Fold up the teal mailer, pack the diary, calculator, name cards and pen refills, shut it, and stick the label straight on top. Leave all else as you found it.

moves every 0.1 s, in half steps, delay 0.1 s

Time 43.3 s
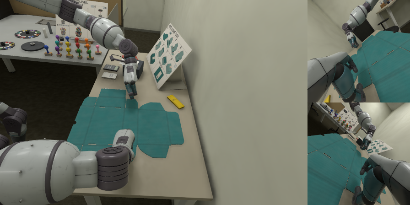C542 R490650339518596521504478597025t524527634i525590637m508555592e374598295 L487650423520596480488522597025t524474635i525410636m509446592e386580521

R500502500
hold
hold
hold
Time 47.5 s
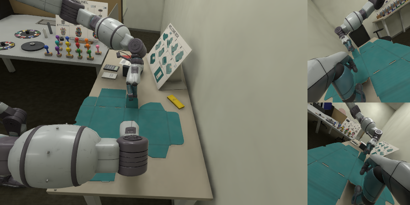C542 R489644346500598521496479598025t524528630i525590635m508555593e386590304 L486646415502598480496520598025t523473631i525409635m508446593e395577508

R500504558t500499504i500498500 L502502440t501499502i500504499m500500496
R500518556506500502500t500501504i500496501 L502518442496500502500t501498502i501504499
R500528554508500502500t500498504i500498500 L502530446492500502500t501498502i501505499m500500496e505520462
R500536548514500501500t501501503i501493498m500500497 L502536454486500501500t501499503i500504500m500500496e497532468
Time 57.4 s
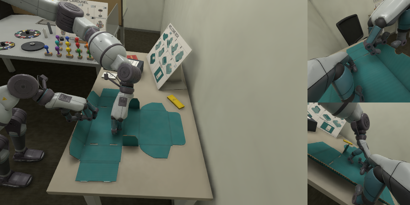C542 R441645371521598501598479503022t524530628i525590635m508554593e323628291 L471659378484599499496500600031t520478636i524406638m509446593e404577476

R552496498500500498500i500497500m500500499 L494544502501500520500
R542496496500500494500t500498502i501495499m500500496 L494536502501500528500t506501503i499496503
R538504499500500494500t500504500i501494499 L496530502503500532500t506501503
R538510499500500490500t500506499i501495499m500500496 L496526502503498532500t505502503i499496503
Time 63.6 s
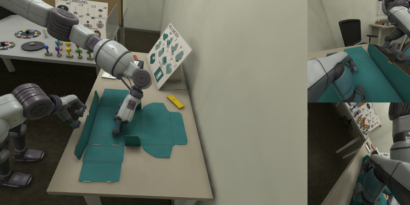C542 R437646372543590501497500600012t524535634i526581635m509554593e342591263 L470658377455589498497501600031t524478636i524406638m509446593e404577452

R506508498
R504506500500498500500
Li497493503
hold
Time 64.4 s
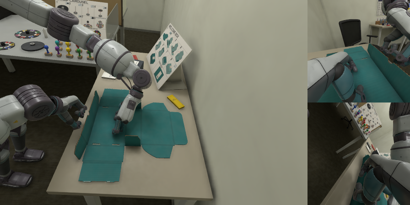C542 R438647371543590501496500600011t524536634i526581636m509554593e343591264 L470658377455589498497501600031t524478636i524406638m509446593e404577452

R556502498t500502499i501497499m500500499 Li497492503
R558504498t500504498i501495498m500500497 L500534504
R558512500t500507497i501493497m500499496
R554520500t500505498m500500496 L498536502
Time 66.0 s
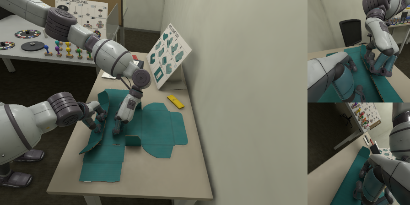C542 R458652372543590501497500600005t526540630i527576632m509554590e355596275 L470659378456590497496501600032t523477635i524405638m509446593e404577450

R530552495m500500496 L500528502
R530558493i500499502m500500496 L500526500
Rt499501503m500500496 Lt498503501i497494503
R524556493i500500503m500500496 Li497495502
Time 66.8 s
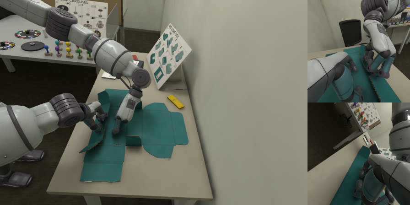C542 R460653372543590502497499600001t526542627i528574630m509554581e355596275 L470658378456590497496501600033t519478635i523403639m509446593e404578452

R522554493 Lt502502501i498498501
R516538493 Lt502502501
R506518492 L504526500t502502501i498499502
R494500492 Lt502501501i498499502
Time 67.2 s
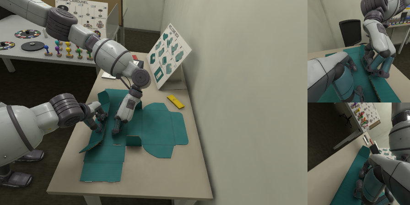C542 R459652372543590502497499600002t526543628i528575630m509556579e355596275 L470658378456590497496501600034t522479636i523403639m509446593e404578452

R480484493498502502500 Lt502500501i498499502
R462472491500512504500t499497502i499501501m500499503 Li498499501
R450466488500524510500t499496502i499502501m500498508 Lt500499500
R445466484503540516500t499492502i499507502m500500510 L500522506504498498500
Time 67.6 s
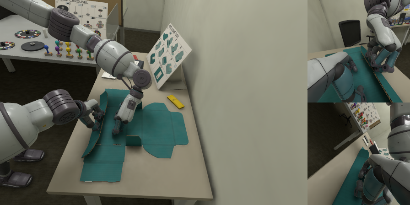C542 R455648371542591500500500600002t525543631i527575633m509555579e352594271 L470658377455589497497502600034t525479636i524405639m509446593e404578452

R451466482505550520500t499497502i499503502m500501509 L502516506504498494500
R463474479509552520500t499495501i499505501m500500507 L504502508505498484500t499499500e507492576
R477482477513550520500t500494501i499506501 L504486510505498474500e510482606
R485488473517550519500t500496500i500503500 L502470512503498466500i498499501e507474620
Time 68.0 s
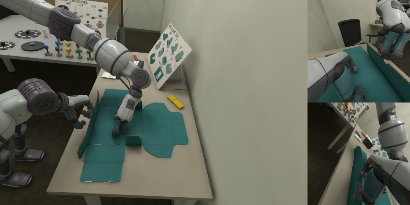C542 R444641366529595492531498595010t524537633i526580635m509555591e345591265 L471658377460592498497501600033t524479636i523405639m509446593e405577459

R487488470519550521500t500495500i499504500 L498458512500498460500t500500501i500502499e500470616
R485490469521552521500t500498500i500502500 L489460520499500462500e496468612
R487490466521554521500t500495500i499505500 L475474535499500470500
R487492464521556521500t500498500i500502500 L468488547499500476500i500501499
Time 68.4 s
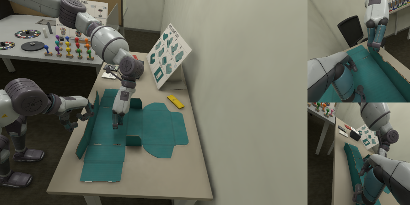C542 R441638361513599497563494577018t524531633i525585636m509554593e339591262 L471651380485599500496499600033t524478637i523405639m509446593e405571482

R487490464521556521500t500495500i499504500 L462492547499500480500
R472498455519552519500t500498500i500502500 L451500536499500486500
R454506440517546515500t500495500i499505500 L443508516498500492500
R439512426514544511500t500498500i500502500 L438512500498500494500e486496541
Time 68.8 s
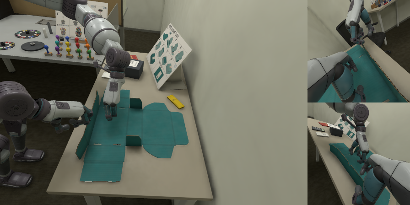C542 R437636354499599510589496546024t524527633i525589636m509554593e330590258 L464649389500600501496499600032t524478637i524406638m509446593e401568502

R431514421512542510500t500495504i499504503 L434516493500500496500
R444510438508532508500t500497503e432434457 L448512494
R471508469504516504500 L472510499
hold
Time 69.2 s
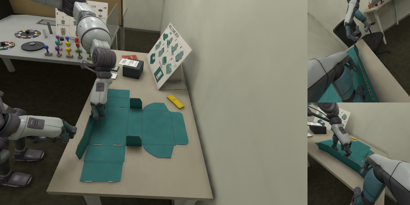C542 R424638339496598520598500519031t524523636i524594638m509554593e314579248 L452651388504600500496500600032t524478637i524406638m509446593e399567508

hold
hold
L498500498
R496500500
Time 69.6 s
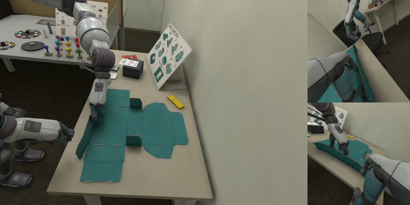C542 R424638338496598521598500518032t524522636i524594639m509554593e313577247 L452652389503600500496500600032t524478637i524406638m509446593e398567509

R496498500
R496498498
R496500498
hold
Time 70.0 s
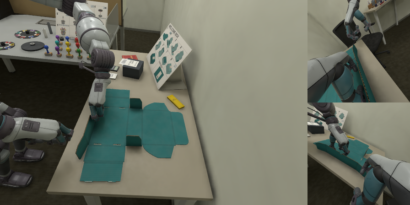C542 R423638338496598521598500518032t524522636i524594639m509554593e313577247 L451651388503600500496500600032t524478637i524406638m509446593e398567509

hold
hold
R498526502 L500524502500500502500
R498550502 L500544504500500506500
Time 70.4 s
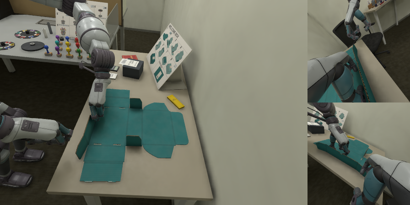C542 R423638338496598521598500518032t524522636i524594639m509554593e312576246 L451651388503600500496500600032t524478637i524406638m509446593e398567509

R496564502 L498550504
R498560500 L502532502
R496558498 L500518500
R502556498
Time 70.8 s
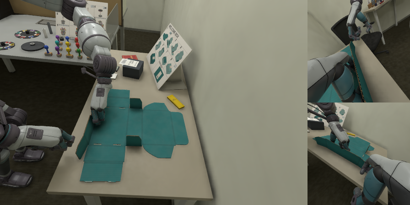C542 R422650338496598521598500518032t524522636i524594639m509554593e311583249 L451659389501600500496500600032t524478637i524406638m509446593e397572507

R524536487
R543516480 Li500499501
R557502480 Lt500501500
R559500486t499498503i499502502
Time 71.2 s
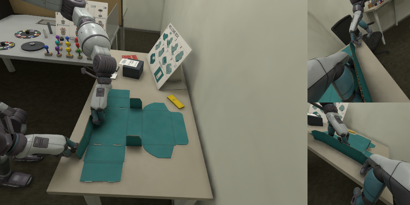C542 R426656336496598521598500518032t524522636i524594639m509554593e312586251 L451659389501600500496500600032t524478636i524406637m509446593e397572507

R562496498t499497504i499503504 Li500499502
R562494506t499498502
R559492516t498497505i499504506 Lt500500501
R555492524t499499502i499502503
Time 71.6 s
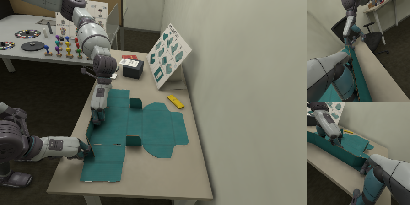C542 R438656335496598521598500518036t523520640i523597642m509554593e320591256 L451659389501600500496500600032t524479636i524406637m509446593e397572507

R551492532t499498506i498504507 Li499498503
R545494538i499504505
R532492547i499504504 Li499497503
R518492551t500500498i500499498e531522525 L498514502i499496502
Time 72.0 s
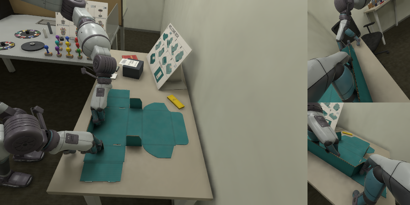C542 R448654342496598521598500518041t522517646i521602650m509554593e329598262 L451659389501600499496501600032t524479637i524407638m509446593e397572507

R508496542t501503497i501497500 Le504498496
R503502526t501505498i501494500m500500497
R501504518t501507498i501492500m500499496 Li499496502
R499506516t500503499i500496499m500499496
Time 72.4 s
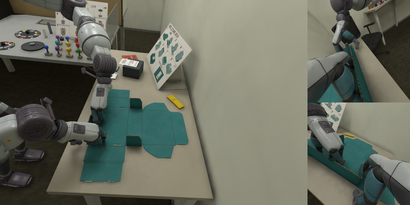C542 R451653350496598521598500517037t522520644i522599650m509554592e333601267 L451659389501600499496501600032t524478637i524406638m509446593e397572507

R499506516t500503499i501496499m500500496
R501506516t500499500i501500500m500500496 Li499495502
R503506516t500501500i500498500m500500496
R503504518t500499500i500501500m500500496
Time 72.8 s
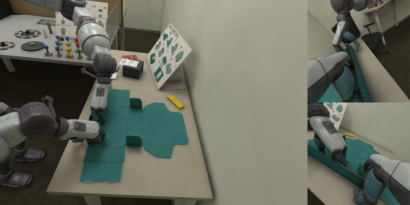C542 R450654353496598521598500517030t523524643i522594649m509554587e334603268 L451659389501600499496501600032t524478637i524406638m509446593e397572507

R503502516t500502500i500499500m500500496
R505502516t500499500i500501500m500500496
R505502516t500501500i500499500m500501497
R503502518t500499500i500501500m500501498 Li499494501
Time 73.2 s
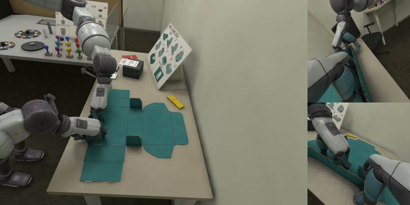C542 R451654356496598521598500517029t523524643i522594649m509554582e335605270 L451659389501600499496501600032t524478637i524406638m509446593e397572507

R499500518t500501500i500499500m500502498
R499500516t500502500i500498500 Li499494502
hold
R500502502 Lt500501500
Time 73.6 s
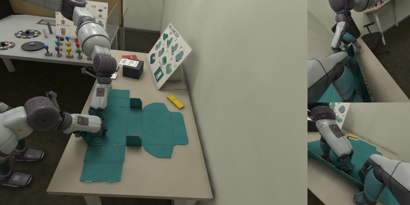C542 R450654360496598521598500517030t523525643i522594649m509556579e336606272 L451659389501600499496501600032t524478636i524406638m509446593e397572507

hold
hold
hold
Lt500501501
R504502500
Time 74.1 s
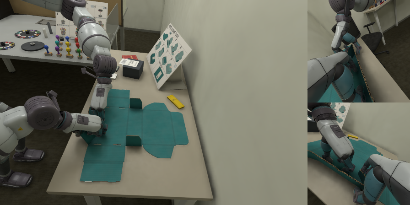C542 R450654360496598521598500518028t523526643i522593649m509556579e336607273 L451659389501600499496501600032t524478636i524406638m509446593e397572507

Li499494503
R504504500
hold
R502502500
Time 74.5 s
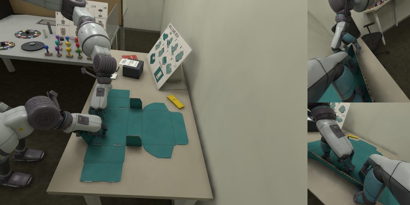C542 R451654360496598521598500517028t522526643i522593649m509556578e337607273 L451659389501600499496501600032t524478637i524406638m509446593e397572507

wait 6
Lt500502500i499493503
hold
hold
hold
Lt499500500
hold
hold
hold
Lt500500501
hold
hold
Li499493502
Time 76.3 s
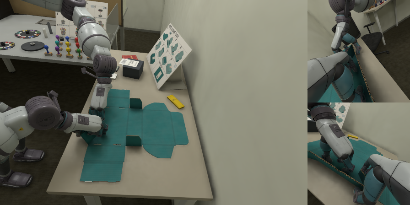C542 R451654360496598521598500517028t522526643i522593649m509556578e337607273 L451658389501600499496501600033t523479637i524405639m509446593e397572508

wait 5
R496502500t500501499i500498499 Lt500499500
R492502498t501506498i501492498m500500501 Lt500499500
R494502498t501509498i501490498 Lt501500500
Ri501492499 Lt501500500
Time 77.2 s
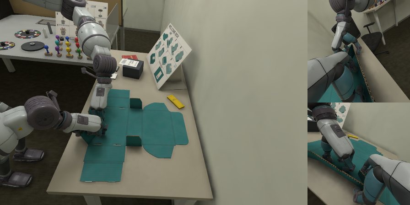C542 R450654360496598521598500518025t523528642i523590648m509556579e336607272 L451658389501600499496501600032t523478637i524405638m509446593e397572508

Rt502517486i504485481m500500499
Rt502511488i504491483
Rt502506491i502499489
Rt500507499i500499503m500498512 Li499495502
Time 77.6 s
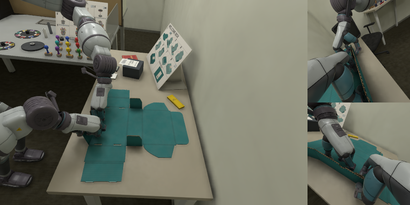C542 R449655360496598521598500518005t524539634i527573633m509557579e336607272 L451658389501600499496501600033t524478637i523404638m509446593e397572507

Rt498504499i499501504m500498514
Rt499499500i499505502m500499513
Rt500493499i499510500m500501510 Lt500501500i499496502
Rt501489499i499511500m499501510
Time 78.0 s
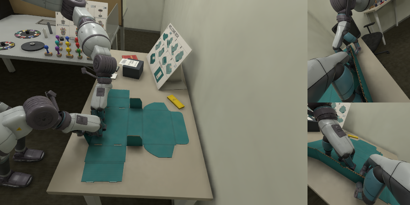C542 R449654360496598521598500518006t523539634i527576635m509555590e336607272 L451658389501600499496501600033t524478637i523404638m509446593e397572507

Rt501486499i499511500 Li499497502
Rt500487502i498511503m500500505
Rt498491506i498509506m500501502 Li499497502
Rt498496506m500501500
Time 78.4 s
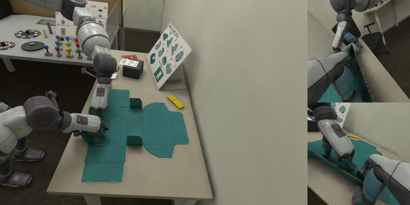C542 R450654360496598521598500517029t524524633i525591636m508556600e336607272 L451659389501600499496501600033t524479636i523404638m509446593e397572507

Rt498499504i499502503m500501498 Li499498502
Rt498500502m500500498
Rt499500501m500499497
Rt501500500m500499497
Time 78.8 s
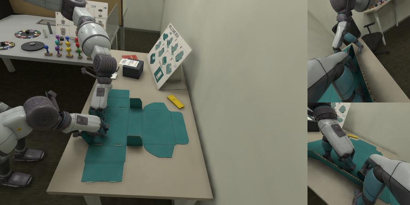C542 R450654360496598521598500517036t521520640i523596641m508557599e336607272 L451658389501600499496501600033t524479637i524404638m509446593e397572507

Rt502500500m500498497 Li499498502
Rm500498497 Lt499499501
Rm501498496
Rm501498495 Li499499502
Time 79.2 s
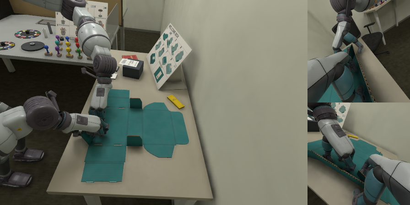C542 R450654360496598521598500517035t523520640i523596641m508555596e336607272 L451658389501600499496501600033t524479637i524405639m509446593e397572507

R498492500
R494472500m500499497
R490454498
R488446500 Lt500499500i500499501
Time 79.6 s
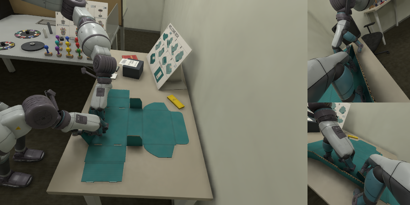C542 R449652360496598521598500517034t523520640i523596641m509553591e336606272 L451658389501600499496501600033t523478637i523405639m509446593e397572507

R490442500m500500501
R492434500
R500438500498492500500t500500499i500500499m500501502 L498500502i500500501
R516456503494478498500 L500468502t500500499
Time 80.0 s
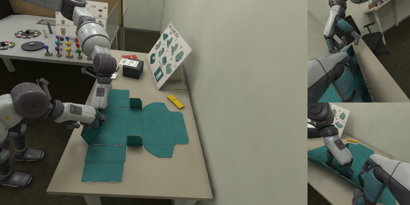C542 R446639360497598521599500517034t523520640i523596641m509553591e336602269 L451658389501600499496501600033t523478637i524405639m509446593e397572507

R532476507490466496500t500500499i500499499 L504430502e510458512
R540490510488456494500t500500499 L510400502t500501500i500501499e513442516
R542498510486452493500t500501499i500499499 L506400510500496502500e509444522
R542500510486452493500t500501499 L499414518498490504500e499452532
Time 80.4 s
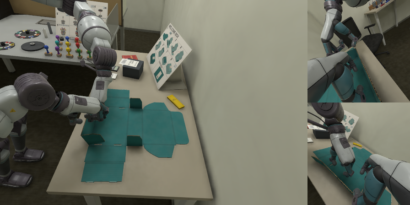C542 R452633361496599513593499538034t523521639i523595640m509554592e344597269 L452646389501600500496500600032t523478636i524405639m509446593e399565510

R542502510488452492500t500501499i500499499 L487438535498476506500e486460553
R543502512488450492500i500500499 L474466555496456508500e469468577
R539508517490450494500 L463490571494442512500e454478594
R537508519496450496500 L459496578492438512500
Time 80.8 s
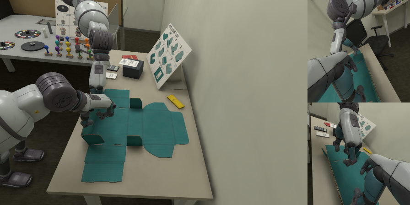C542 R461634363499600501571500571032t523522638i524595639m509554592e358594275 L448633398497600498473501596032t523478637i524405639m509446593e393555525

R535510519500450498500 L459496578492438512500
R535514519500448500500 L457500574492438512500
R535516521500448500500 L454502566494438512500
R533516523500448500500 L450508552494438510500
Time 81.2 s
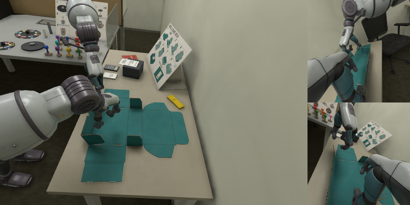C542 R468636367500600500545500589032t523522638i524595639m509554593e366593281 L441632411492599491439502579032t523478637i524405639m509446593e383555539

R529522521500452498500 L445514536494436508500
R525530517500458494500 L437522518496436504500e457556520
R516546511497470486500 L432526503498436502500e470564501
R508564506495484474500 L430526493498436500500e481572485
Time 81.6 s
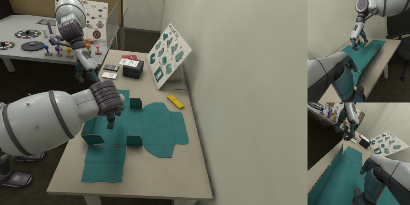C542 R474640371502600500512499599032t523522638i524595639m509554593e376593292 L429634419492598483410500544032t523478637i524405639m509446593e371564548

R500568500495496474500 L442524492498446500500e489566478
R496540498499500484500 L468512493500470500500
hold
R500502502500500498500 L500504500
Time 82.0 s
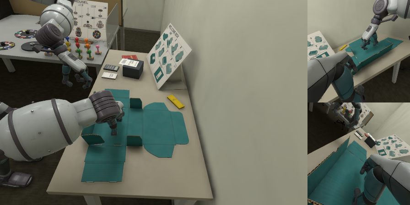C542 R475651372516599499505500600032t523522638i524595639m509554593e372598292 L419638418499598479401501510033t523478637i524405639m509446593e368575545

hold
hold
hold
hold
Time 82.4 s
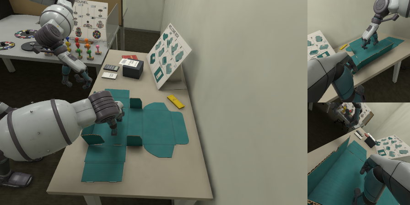C542 R475651372517599499505500600032t523522638i524595639m509554593e372598292 L419638418498598480400500510033t523478637i524405639m509446593e368575545

R498500500 L500502498
L500502496
hold
hold
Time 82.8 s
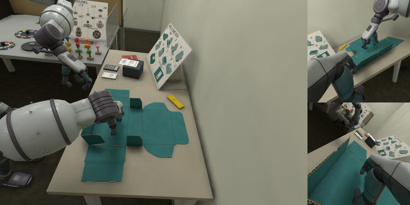C542 R475651372517599499505500600032t523522638i524595639m509554593e371598292 L419638417498598480400500510033t523478637i524405639m509446593e369576545

hold
R502514498501500516500 L500524500
R502530496501498530500 L500548498
R504536498501498528500 L500564498
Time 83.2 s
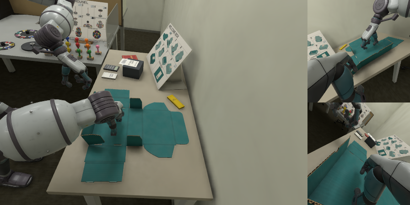C542 R475652372514599499505500600032t523522638i524595639m509554593e372598293 L418639417498598480400500510033t523478637i524405639m509446593e369576544

R502532498501500516500 L500562498e492526492
R500524498 L500558500e494522494
R498522498500500502500e504502504 L506550502e494518494
R498522498t501499500 L523534513e494506502
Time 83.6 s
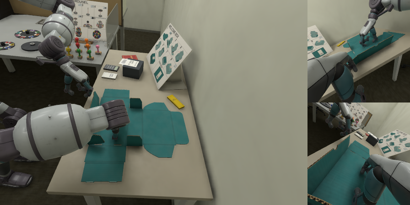C542 R475657372500600500504500600032t523522637i524595638m509554593e377598299 L419652417498598480401500510033t523478637i524405639m509446593e367582543

L545514522e498490508
Ri500499501 L559504524e504484506
L561500516t499502503i499498503e510486500
L560496504t499501502i499497504e518488491
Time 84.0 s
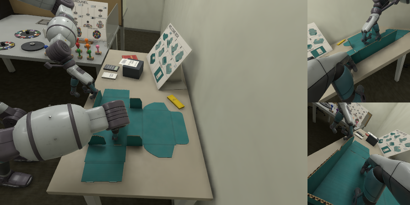C542 R475658372500600500504500600033t523522636i524595638m509554593e377597299 L425657420498598480401500510033t523478637i524405639m509446593e367582543

Ri500499502 L562492494t500501502e523490483
Rt502499501 L561492486500498500500t500502504i499496506e527492477
L557490478t500501503i499498504e531494473
Ri500499502 L553492470t499503506i499496506e533498467
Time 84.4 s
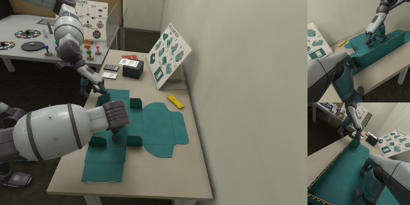C542 R475657372500600501504499600033t523521636i524595638m509554593e377597299 L437655420498598480400500510036t523481640i522402644m509446593e371579540

L547494464i499496505e533502463
L536490455500500500500e532504459
Rt502500501 L520492447t500499498i500501498e530508459
L508496456t501497498i501503500e521508467
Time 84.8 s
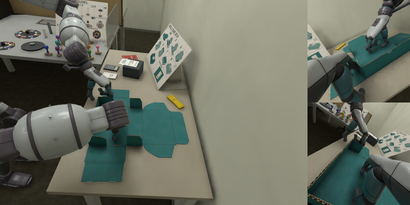C542 R475657372500600501504499600033t523521637i524594638m509554593e377597299 L447654413498598480400500509042t522483646i521397651m509446593e378579533

L503502472t500494498i501506500m500500498
Ri500500502 L503504482t501490498i502511500m500501496
L501508484t500491497i501511498
L501508482t501490497i502512497m500500496
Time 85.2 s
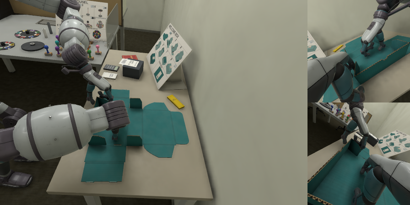C542 R475657372500600501504499600033t523521637i524594638m509554593e377597299 L448653407498598480400500509032t523477644i522404650m509446591e381581527

Rt502500501 L501506480t501494499i501507499m500500496
Ri499500502 L503504480t501496499i501505499m500500496
L503504482t500499500i500501500m500500496
L505502484t500503493i502499484m500499507
